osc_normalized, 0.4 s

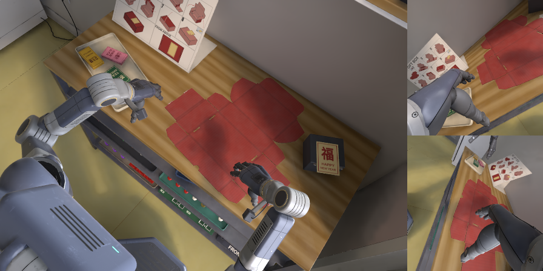R 488 -106 903, 3 3 -100, 31 95 4, 96, tips 15 -12 123, 21 106 124, 4 106 125, -13 107 122, -28 104 102. L 460 283 980, 0 0 -100, -100 0 0, 96, tips 15 12 123, 21 -106 124, 4 -106 125, -13 -107 122, -28 -104 102. Base. Camera 121 -151 1889, 38 23 -89, 65 -76 8

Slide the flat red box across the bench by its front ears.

[-0.021, -0.008, -0.014, 0.002, 0.009, 0.018, -1.00, 0.000, 0.000, 0.000, 0.000, 0.000, 0.000, 0.000, 0.000, 0.000, 0.000, 0.000, 0.000, 0.000, 0.000, 0.000, 0.000, 0.000, 0.000, 0.000, 0.000, 0.000, -1.00, 0.000, 0.000, 0.000, 0.000, 0.000, 0.000, 0.000, 0.000, 0.000, 0.000, 0.000, 0.000, 0.000, 0.000, 0.000, 0.000, 0.000, 0.000]
